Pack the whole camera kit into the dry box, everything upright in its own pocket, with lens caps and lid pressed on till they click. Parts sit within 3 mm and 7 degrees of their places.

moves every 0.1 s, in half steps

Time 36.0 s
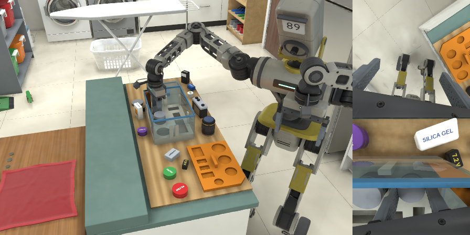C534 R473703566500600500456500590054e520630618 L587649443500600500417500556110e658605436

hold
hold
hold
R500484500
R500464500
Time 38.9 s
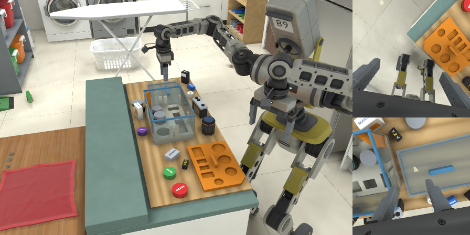C534 R482676596500600500475500597053e541628637 L568649451500600500430500572110e636604429

B500500426
B500500427
B500500430
B500500436
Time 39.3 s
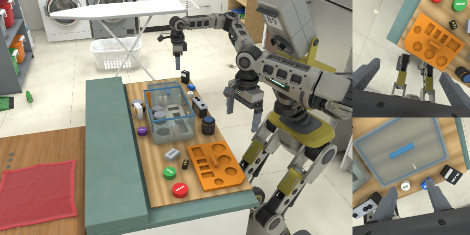C534 R500676627500600500500500600053e564628651 L548649466500600500450500587110e611604428

B500500444
B500500453
B500500465
R499500497 L501500498 B500500478
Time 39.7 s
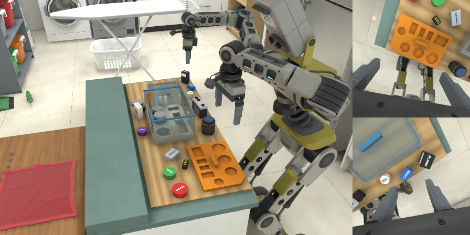C534 R512676642500600500513500599053e582628658 L539649475500600500462500592110e595604430

B500500491
R497500498 L501500498
R498500499
hold
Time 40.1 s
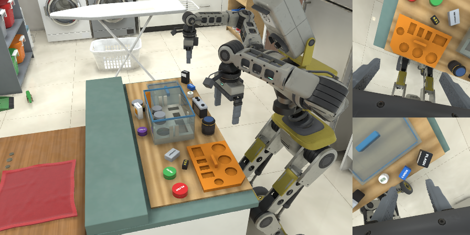C534 R513676642500600500514500599053e583628658 L538649476500600500463500593110e593605430

hold
R482508488500500500523
R460518473
R441526463
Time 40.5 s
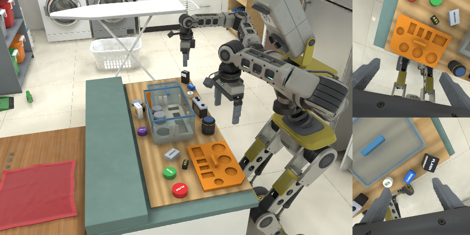C534 R507678639500600500514500599076e578629658 L538649476500600500463500593110e593605430

R431530456
R425534450
R423534449
R425534450
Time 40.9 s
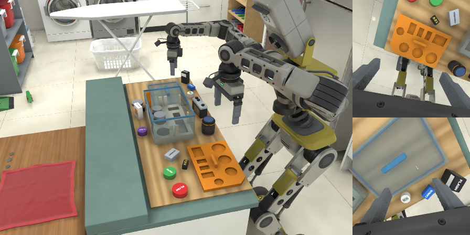C534 R491685628500600500514500599076e559640656 L538649476500600500463500593110e593605430

R425534450
R424534452
R422532451
R422532451e429542441
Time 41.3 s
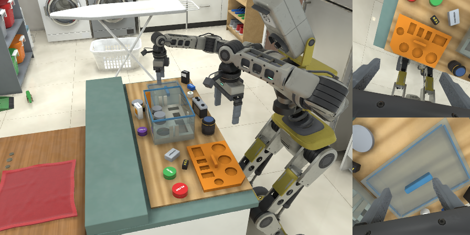C534 R474693617501600500514500599076e540655645 L538649476500600500463500593110e593605430

R423532449e434528437
R422532451
R424532452
R426532453
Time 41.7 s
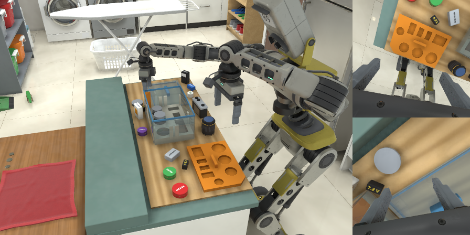C534 R457700605501600500514500599076e526660629 L538649476500600500463500593110e593605430

R429530455
R442524464
R458516477
R476508489
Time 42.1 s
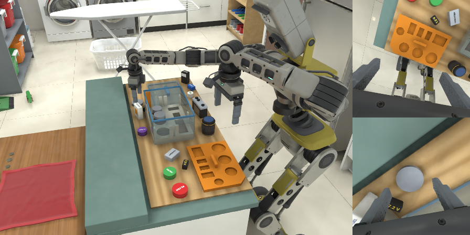C534 R447705598501600500514500599076e517659613 L538649476500600500463500593110e593605430

hold
hold
hold
R499520502
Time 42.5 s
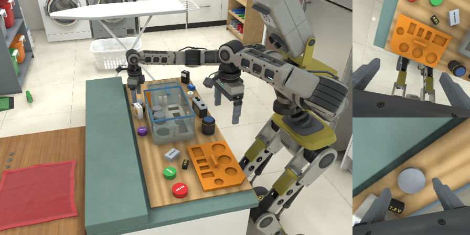C534 R446706598500600500514500599076e516659612 L538649476500600500463500593110e593605430

R501540503
R499542502
R500532500
R500516500
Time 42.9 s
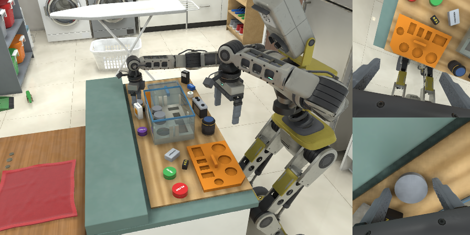C534 R446713598500600500514500599076e517662612 L538649476500600500463500593110e593605430

hold
hold
R500500500500500500468
hold
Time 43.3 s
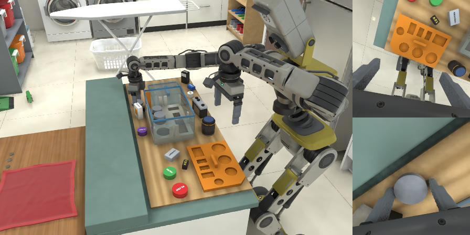C534 R446714598500600500514500599064e517662612 L538649476500600500463500593110e593605430

hold
hold
R500496500
R500472500
R500444500
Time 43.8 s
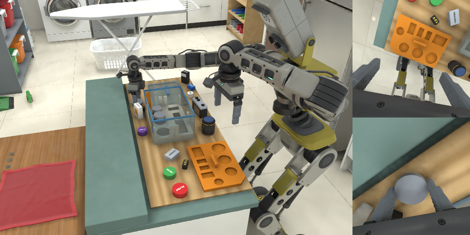C534 R446713598500600500514500599056e517661612 L538649476500600500463500593110e593605430

R501418498
R505402496
R517398489
R532404478500502500500
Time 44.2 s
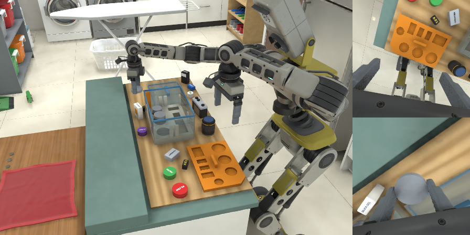C534 R448691597500600500514500599056e516653613 L538649476500600500463500593110e593605430

R549420463500506500500e512478529
R565440452500506500500e517478540
R578464444498508499500e518484541
R584482438499508497500e519484537
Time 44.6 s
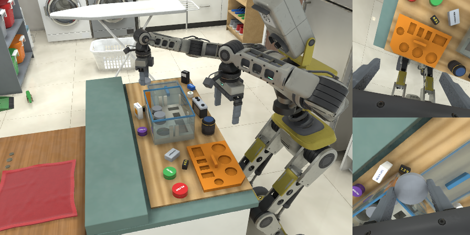C534 R461677587498600500519500598056e519649622 L538649476500600500463500593110e593605430

R586492435499508497500e517476533
R588494433498508499500e517470526 Le500498500
R589496434497508498500e512472518
R588498436498508496500e506478506
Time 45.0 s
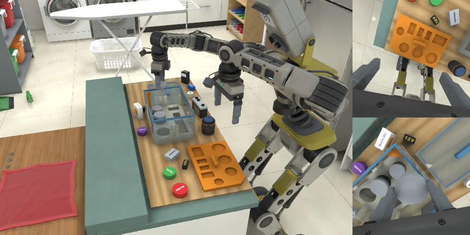C534 R480675574499600501524500597056e523644627 L538649476500600500463500593110e593604430

R586498435499508497500
R588496433499508497500e493484488
R588494433498508499500e489480481
R588494433498508499500e484484473
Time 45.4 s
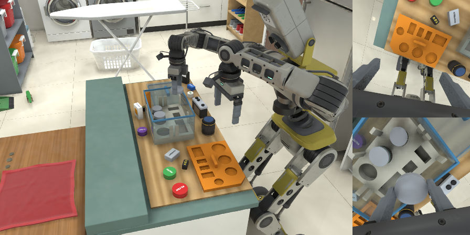C534 R497675562499600501530500596056e522640625 L538649476500600500463500593110e593604430

R588496433499508497500
R586498435499508497500
R586508435498508499500
R583522437498508499500
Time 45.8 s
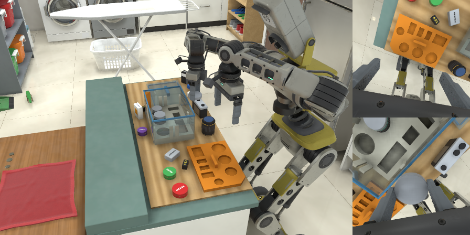C534 R518674546499600501536500593056e517637615 L538649476500600500463500593110e593605430

R569548447498506499500
R553568461
R532568478
R514556490
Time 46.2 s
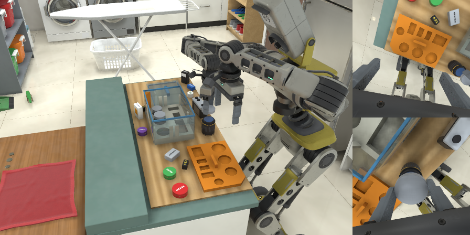C534 R530687537499600500539500592056e513642607 L538649476500600500463500593110e593605430

R505532496
hold
R500500500
hold
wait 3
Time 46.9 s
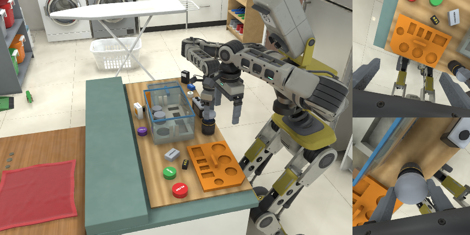C534 R531691537500600500539500592056e513644606 L538649476500600500463500593110e593605430

R498498499500502500500
hold
hold
hold
R500514500
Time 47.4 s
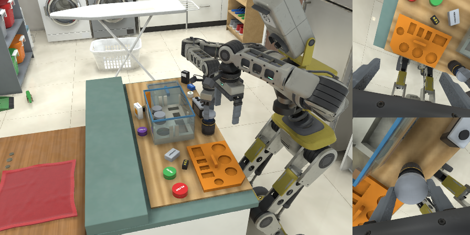C534 R531691537500600500539500592056e513644606 L538649476500600500463500593110e593605430

R500528500
R500528500
R500520500
R500516500
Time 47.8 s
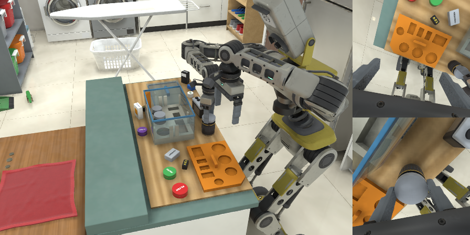C534 R531696537500600500539500592056e513647606 L538649476500600500463500593110e593605430

R502518501
R502524501
R500530500
R500520500
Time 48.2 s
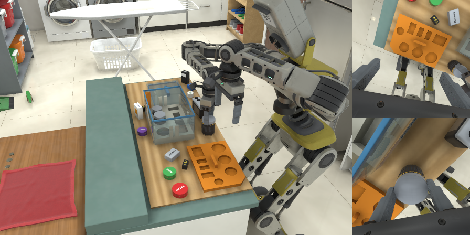C534 R531698537499600500540501592057e513648607 L539648476500600500463500593110e593604430

R500506500
R502486501e498486499
R502470501
R500472500
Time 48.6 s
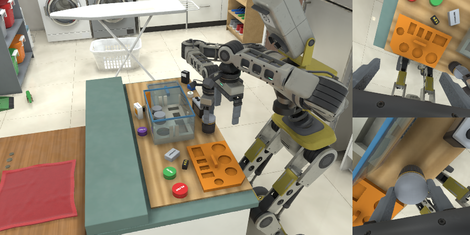C534 R531695537500600500539500592056e513645607 L538649476500600500463500593110e593605430

hold
R498494499
hold
hold
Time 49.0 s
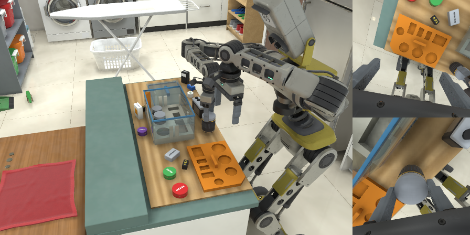C534 R531694537500600500539500592056e513645607 L538649476500600500463500593110e593604430

hold
R500474500
R500446500
R500420500
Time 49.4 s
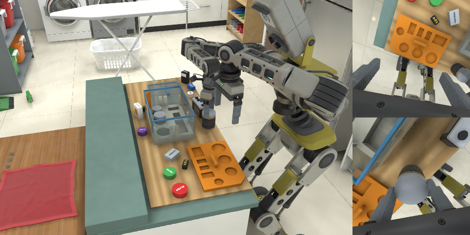C534 R530690537500600500539500592056e513642606 L538649476500600500463500593110e593604430

R498406499
R488400497500502500500e507438493
R473404497500504500500e514428497
R451418494500506500500e517432499
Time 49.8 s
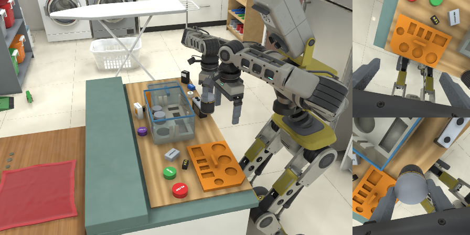C534 R528667536500600500541500591056e515629605 L538649476500600500463500593110e593605430

R430434490500508500500e515444496
R413458486500510500500e509460489
R405478485500512500500e501482481
R399494486499512502500e493500474
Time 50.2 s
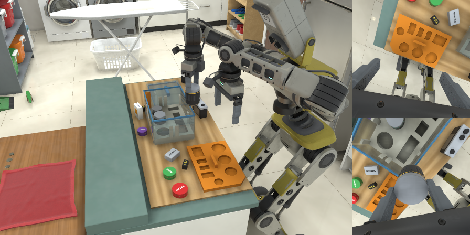C534 R510657533501600500547499588056e517620603 L538649476500600500463500593110e593604430

R399506486501510503500e491508470
R403516486501508503500e490512465
R408522487499508502500e490514465
R427526490500506500500
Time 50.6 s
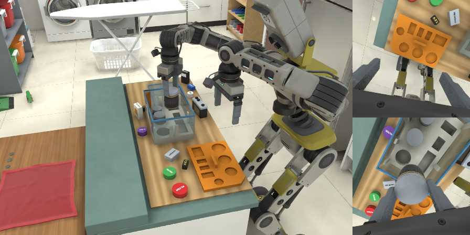C534 R489659530500600500553500585056e515623595 L538649476500600500463500593110e593605430

R450524493
R474514495501502503500
R491504499
hold
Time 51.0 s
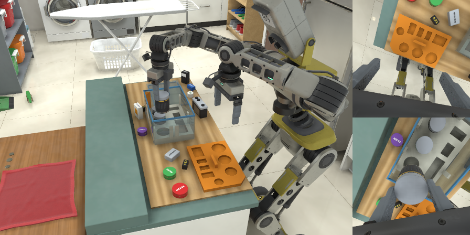C534 R482663529500600500555500584056e514624592 L538649476500600500463500593110e593605430

hold
R501522498
R501548498
R500570500
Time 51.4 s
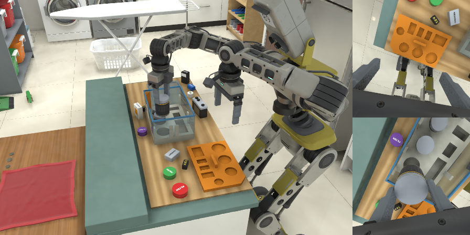C534 R482668529500600500555500584056e513627593 L538649476500600500463500593110e593605430

R499582502
R502582501
R502572501
R500554500
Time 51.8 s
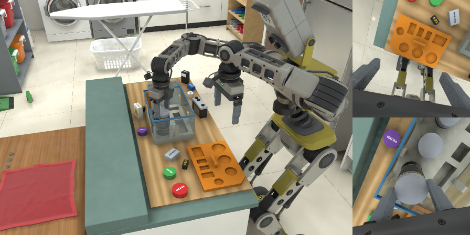C534 R482686529500600500555500584056e512635595 L538649476500600500463500593110e593605430

R500540500
R501530498
R500526500
R502522501
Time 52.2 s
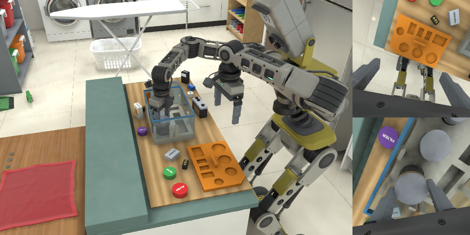C534 R482693529500600500555500584056e511638595 L538649476500600500463500593110e593605430

R502520501
R500512500
hold
hold
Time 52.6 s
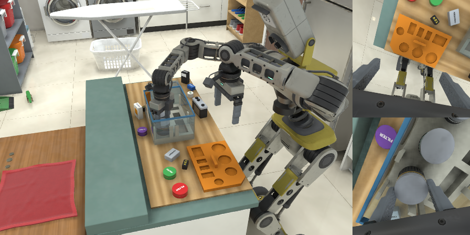C534 R482697529500600500555500584056e511640595 L538649476500600500463500593110e593605430

R500502500500500500510
R500502500500500500509
R502498501
R501474506
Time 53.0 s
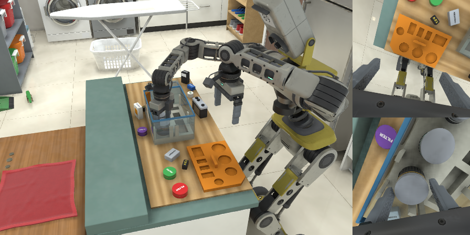C534 R482697529500600500555500584065e511640595 L538649476500600500463500593110e593605430

R503450514500498500500
R508436539500492500500
R513434564500484500500
R518442582500476500500
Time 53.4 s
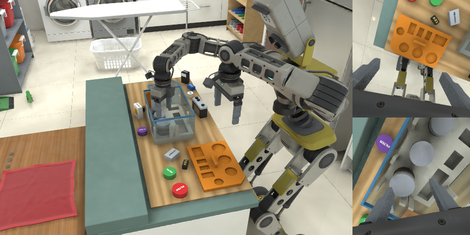C534 R483684537499600500549500587065e513635603 L538649476500600500463500593110e593605430

R519456590501468498493
R521468595501462498500e533492580
R523478599501462498500e542498585
R522486601501462498500
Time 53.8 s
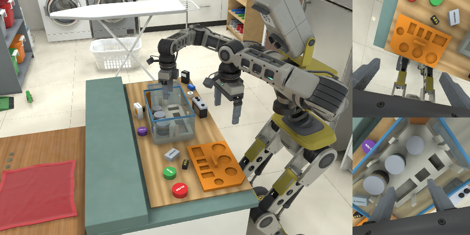C534 R488676558500600500525500597058e521633622 L538649476500600500463500593110e593605430

R522492601501462498500
R522500601500462500500
R522506601500460500500
R523514599501460498500
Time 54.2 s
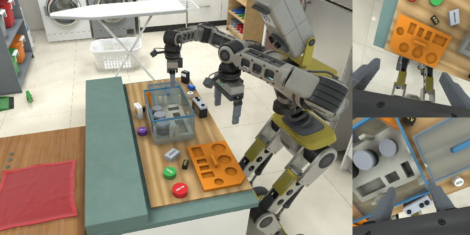C534 R492675578499600500499500600058e533637639 L538649476500600500463500593110e593605430

R523520599501462498500
R521520598500462500500
R520520600500462500500
R520522600503460499500
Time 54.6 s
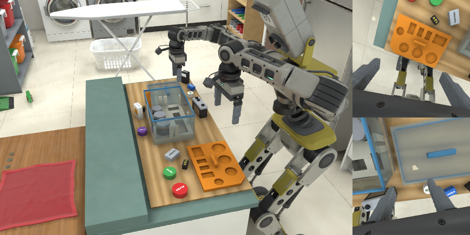C534 R497680603500600499466501594058e548643651 L538649476500600500463500593110e593604430

R523522599503460499500
R523520599500462500500
R520520600500462500500e568522521
R521522598500462500500e558524514
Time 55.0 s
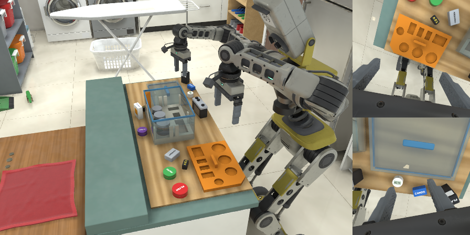C534 R502685625500600500440500580058e564648658 L538649476500600500463500593110e593605430

R521522598500464500500
R521520598502470501500
R520520593503478499500
R517516576501486498500
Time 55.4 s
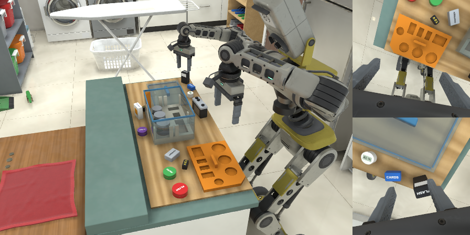C534 R506689644500600500425500566058e575651660 L538649476500600500463500593110e593605430

R512512554
R506506528502498501500
hold
hold
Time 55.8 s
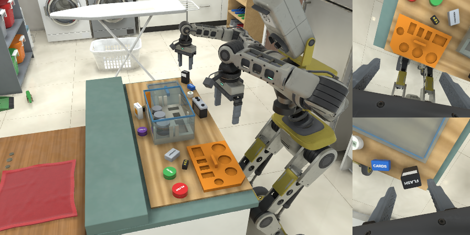C534 R508691654500600500422500563058e578651660 L538649476500600500463500593110e593605430

hold
R500516500
R500532500e503508499
R500542500
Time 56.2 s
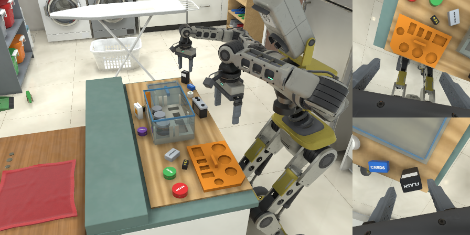C534 R508695654500600500422500563058e579652660 L538649476500600500463500593110e593605430

R500544500
R500538500
R500526500
R500512500
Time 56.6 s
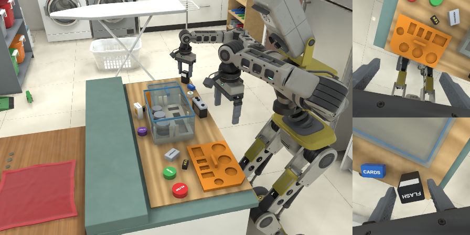C534 R508703654500600500422500563058e580652660 L538649476500600500463500593110e593605430

hold
hold
R500500500500500500468
hold
hold
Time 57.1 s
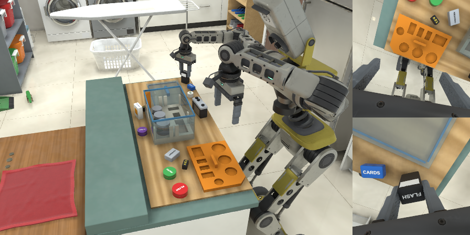C534 R508703654500600500422500563039e580652660 L538649476500600500463500593110e593605430

hold
R500488493
R498466482
R495446461500504500500
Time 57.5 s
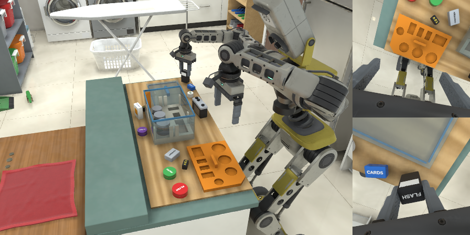C534 R508700652500600500422500563039e579652660 L538649476500600500463500593110e593605430

R492438437500510500500e471498497
R488438420500514500500e462496496
R487440415498518499500e450490493
R488444413498522499500e448486492
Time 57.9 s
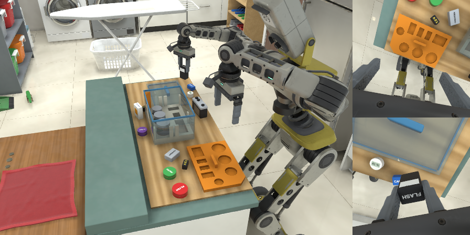C534 R506686636500600500429500570039e571650659 L538649476500600500463500593110e593604430

R488446410500522500500e441484487
R487450407500522500500
R487452407500522500500
R487456407498522499500
